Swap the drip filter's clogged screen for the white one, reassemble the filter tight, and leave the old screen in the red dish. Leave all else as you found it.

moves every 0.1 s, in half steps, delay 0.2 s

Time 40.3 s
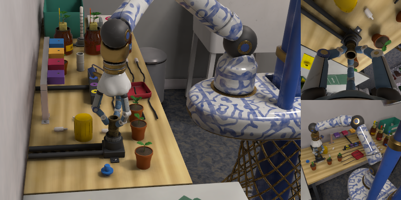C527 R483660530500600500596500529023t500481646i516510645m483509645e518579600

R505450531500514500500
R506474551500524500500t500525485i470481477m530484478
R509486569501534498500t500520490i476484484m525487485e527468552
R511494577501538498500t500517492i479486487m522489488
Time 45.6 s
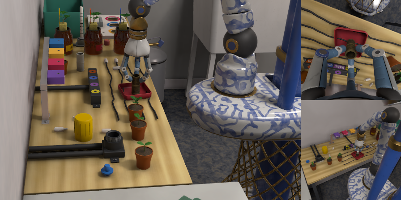C527 R497672623500600500494500400030t500477646i520511646m481512646e556554630

R481454516500488500500t500489500i510506501e516496505
R455462538500478500500t500493500
R434480558498470499500i503502500m497502500
R423492565500468500500
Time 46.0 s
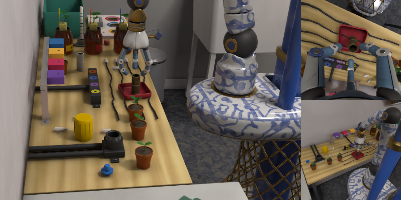C527 R494665625500600500501500400053t500465646i530517646m470517646e559552629

R419500570500468500500
R418502572502466501500
R416502573502466501500
R416500573501466503500
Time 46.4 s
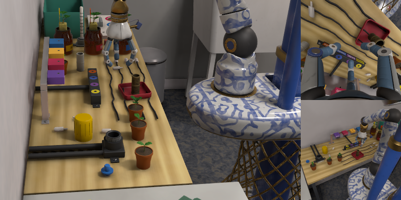C527 R478663639501600499524499403057t500463646i532518646m468518646e550558641

R416502573501468503500
R417502571502468501500
R416502568502468501500
R419502567501466503500
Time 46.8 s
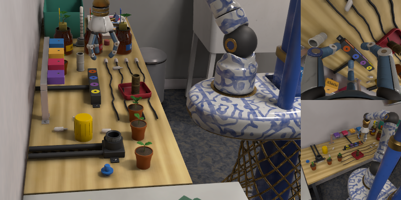C527 R461663654501600499546499411057t500463646i532518646m468518646e538570652

R428504559502466504500
R442510549503466502500
R460510532502474501500
R482506515
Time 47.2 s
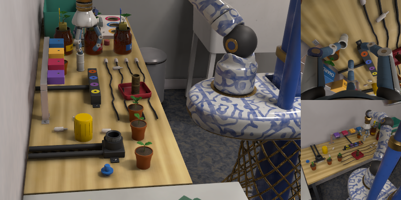C527 R446663668501600499566499425057t500463646i532518646m468518646e526585658

hold
hold
hold
hold
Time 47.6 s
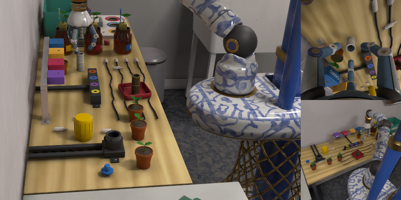C527 R442665671501600499572499431057t500463646i532518646m468518646e521592658

R501518498t500505500i495497500m504497500
R499536497t500511500i491495500m509495500
R498540499t500512500i490494500m510494500
R500530500t500512500i490494500m510494500
R503518499t500502500i498499500m502499500
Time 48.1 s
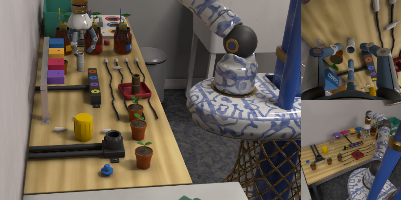C527 R442668671500600500572500431049t500468646i528516647m471516646e521592659

Rt500509497i488493495m512493495
R500500500t500502500i498499500m502499500
Rt500504501i497498501m503498501
Rt500508497i490494496m510494496
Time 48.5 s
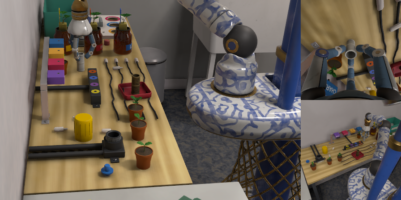C527 R442673670500600500572499431029t500478646i520511646m480511646e521593659

Rt500521488i474485482m526485482
Rt500527483i467481473m533481474
Rt500523487i471483479m529484479
R500486500t500523486i471483478m529483478
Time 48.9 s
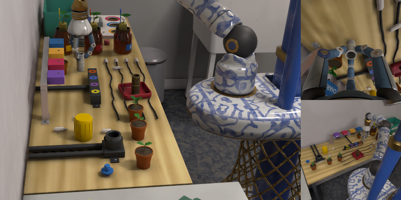C527 R442673671500600500572500431023t500481646i517510646m483510646e521593659

R500464500t500524485i470483477m530483477
R500440496i470482477m531483477
R504422486t500525485i469482475m532482475
R510422464t500526484i467481473m533481473
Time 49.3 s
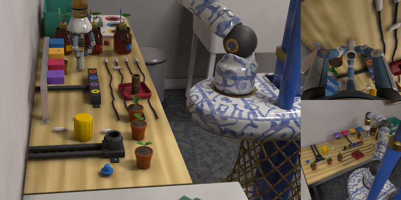C527 R442669671500600500572500431022t500481645i516510645m483510645e521592659

R520440433t500527483i466480472m534481472
R526464408500492500500e530448478
R530484397500480500500
R533496393498472499500
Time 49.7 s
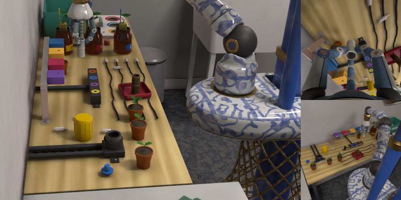C527 R444655663500600500572500431022t500481645i516510645m483510645e525584655

R532500391498468499500
R531500388498466499500
R533498389500466500500
R533498389500468500500
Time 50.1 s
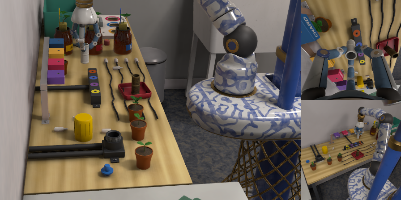C527 R451653641500600500583500444022t500482645i516510645m483510645e530575649

R532498391498468499500
R532500391498468499500
R532498391498468499500
R533498389498468499500
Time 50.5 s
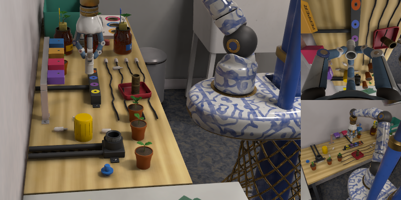C527 R457653618500600501594500466022t500482645i516510645m483510645e532569642

R532500391498468499500
R532500391498468499500e487504468
R532500391500468500500e483506466
R532500391500468500500
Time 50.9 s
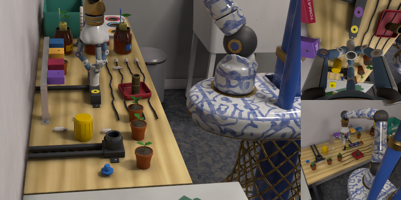C527 R464653595500600500599500489022t500482645i516510645m483510645e531568634

R533500389498468499500
R532498391498470499500
R532498391497468501500
R534500392499468502500
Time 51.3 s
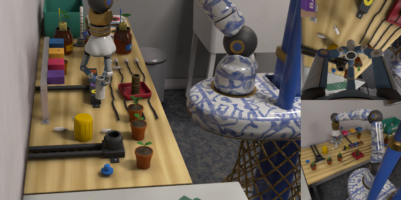C527 R471653572500600501599500512022t500482645i516510645m483510645e527569626

R532500391500468500500
R533502393500468500500
R530504401498468499500
R526508420497468501500
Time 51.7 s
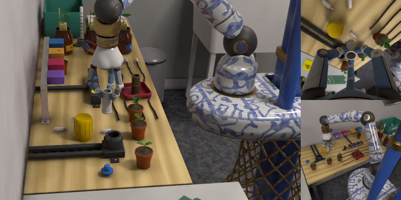C527 R477653549500600501594500534022t500482645i516510645m483510645e522573614

R517514442497468501500
R510514464499476502500
R504508486500488500500t500526484i466480471m535481471
hold
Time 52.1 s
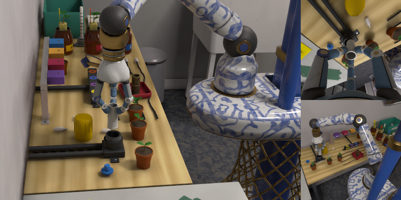C527 R482655532500600500583500555022t500482645i516510645m483510645e518578603

hold
hold
hold
R502504501
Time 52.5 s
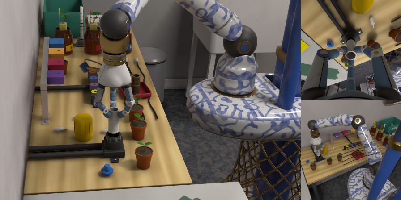C527 R483656530500600500580500560022t500481645i517510645m483510645e518579602

R502508501
R502514501
R502518501
R500524500
R499530502
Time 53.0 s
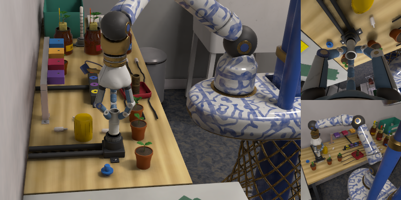C527 R483658530500600500580500560022t500481645i517510645m483510645e518579602

R500536500
R502538501t500527483i465481470e486516503
R500536500
R499532502i464480470m535480470
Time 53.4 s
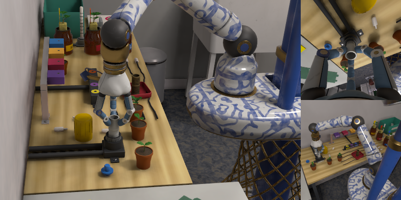C527 R483663530500600500580500560022t500481645i517509645m484510645e516581601

R502526501
R502522501
R502522501t500529482i465480471m534480472
hold
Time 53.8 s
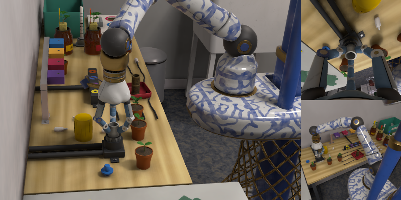C527 R483668530500600500580500560022t500481645i516509644m484509644e514583602

hold
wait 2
R500510500501498498500t500516493i480489489m520489489
R502502501t500499500i499500500m501500500
R502500501i501500500m500501500
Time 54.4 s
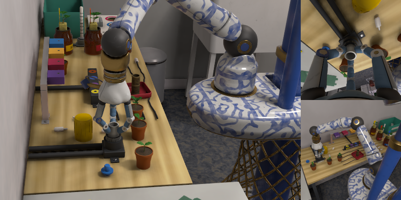C527 R483668530500600500580500560022t500481645i516509644m484509644e514583602

R500502500500502500500t500499500i501500500m499500500
R500500500500500500500t500499500i501501500m499501500
R500494500t500498500i501501500m499501500
R499472497t500497500i502501500m498501500
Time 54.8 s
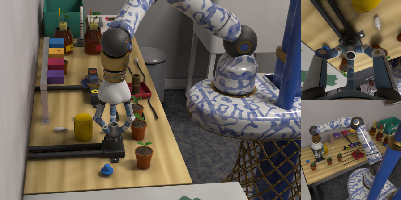C527 R483668530500600500580500560027t500478645i519510645m481510645e514583602

R498454487t500498499
R497456456t500500499
R493472423t500500499i501501500m499501500
R493492400t500498501i503502501m497502501
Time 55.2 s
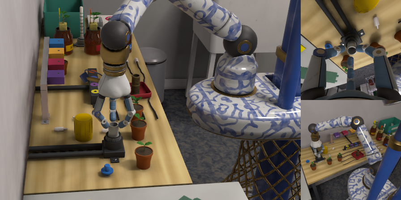C527 R483662528500600500580500560031t500475645i521511645m480511645e515582601

R493510397t500497502i503503501m497503501
R494540414t500497502i503503501m497503501
R496564441t500498501m498502501
R498572473m498501501
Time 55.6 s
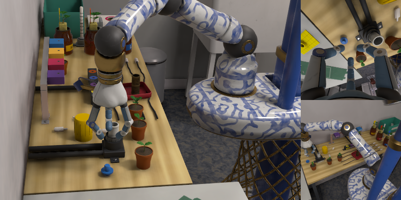C527 R481661508501600500580499560037t500473646i523513646m477513646e516591584

R499564490
R500540500t500499500
hold
hold
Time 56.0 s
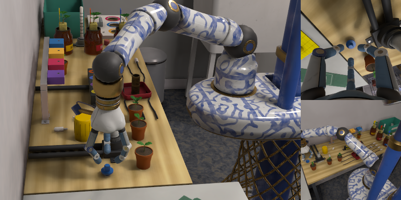C527 R481675503500600500580499560040t500472646i524514646m475514646e515600575

hold
hold
R500514500t500505500i496498500m505497500
R500528500t500511500i491495500m510495500
R500532500t500511500i491494500m510494500
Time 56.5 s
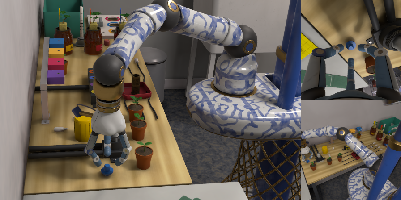C527 R481675503500600500580500560041t500471646i524514646m475514647e514600576

R500524500t500512500i490494500m510494500
R500514500t500502499i497498499m503498498
Rt500505498i493496497m508496496
Rt500503500i497498500m502499500
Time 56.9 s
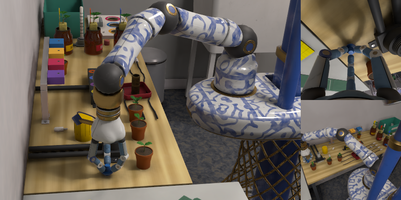C527 R481681503500600500580500560016t500485647i514508646m486508647e514603575

Rt500502500i497499500m503498500
Rt500505498i494497497m506496497
Rt500508496i490494494m511494494
Rm510494494
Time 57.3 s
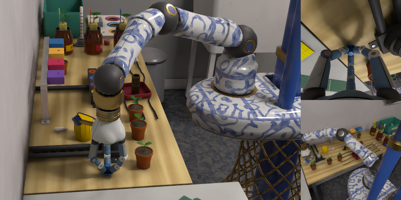C527 R481682503500600500580500560013t500485646i513508646m488507646e514603575

hold
R500488500500502500500m509495495
R500466500500506500500
R500438500500510500500e507482504
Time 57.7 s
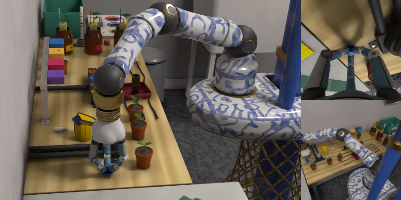C527 R481682503500600500580500560011t500486646i512507646m489506645e513603575

R499414502500512500500
R500402512500512500500
R503400530500512500500
R505418557500512500500
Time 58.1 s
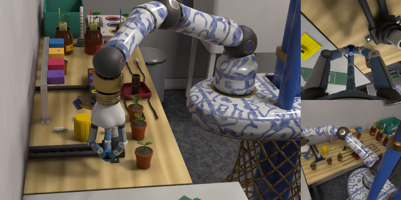C527 R480668503500600500584500554011t500486646i512507646m489506645e515599576

R507448584501512498500
R508478599501512498500
R508498599501512498500
R506514579501512498500
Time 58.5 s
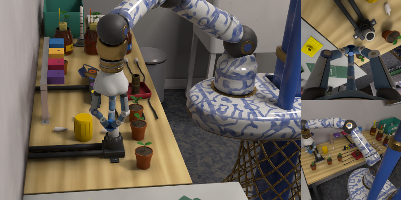C527 R482653516500600500588500547011t500486646i512507646m489506645e517586587

R504528547501510498500
R502530520501508498500
R500524507
R499518502500502500500
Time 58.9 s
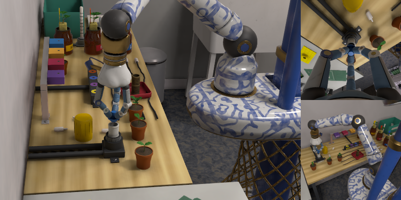C527 R483657530500600500592500540011t500486646i512507646m489506645e519578601

R500518500
R502514501
hold
hold
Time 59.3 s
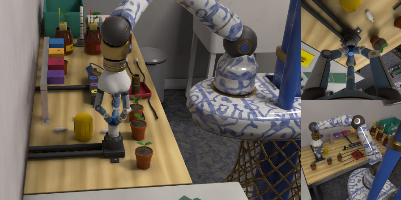C527 R483661530500600500592500538011t500486646i512507646m489506645e518579601

hold
R498502499
R497502498
hold
hold
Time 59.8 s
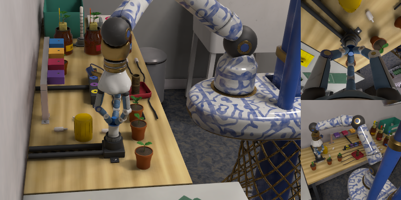C527 R483661530500600500592500538011t500486646i512507646m489506645e518579601

R500500500
hold
Rt500505498i494496497m507497497
R500500500500498500500t500502499i498499499m503499499
R500498500t500499500i501500500m499500500
Rt500499500i501501500m499500500
R500500500500502500500t500498500i501501500m498501500
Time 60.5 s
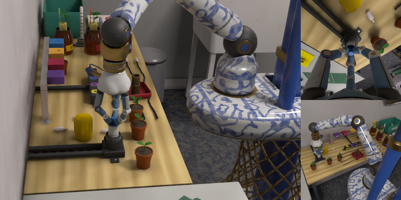C527 R483661530500600500592500539012t500486646i512507646m489507646e518579601

R500498500500500500500t500498500i502501500m498501500
R499494502t500494500i505503500m494503500
R495478504t500489500i510506500m490506500
R487464511t500484500i514508500m486509500
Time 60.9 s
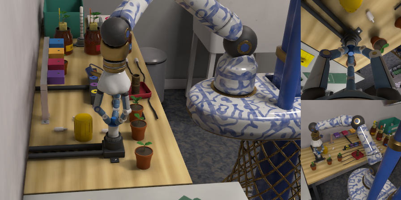C527 R483661530500600500592500539016t500484646i514508646m487508646e518579601

R465466526t500482501i517509501m483510501
R442478542t500481501i517510501m482510501e485512524
R427492554t500483500i516509500m483509500
R426504556
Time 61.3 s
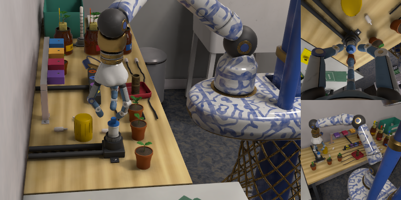C527 R478655534500600500592500539053t500465647i530517646m471517646e517579604

R436522547
R447540540t500498500
R466548524t500499500m499501500
R484548511
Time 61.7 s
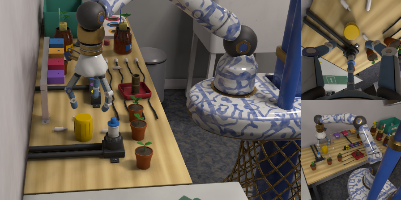C527 R465656543501600500592500539082t500451647i542524646m458524646e514583607

R496530502
hold
hold
hold
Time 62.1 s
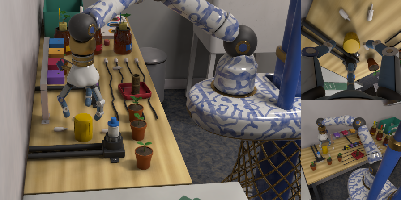C527 R460665547501600500592499539083t500450647i543525646m457525646e511587608

hold
R499530502t500506500i495497500m505497500
R498558503t500511500i490494500m510494500
R498564503t500512500i490494500m511494500
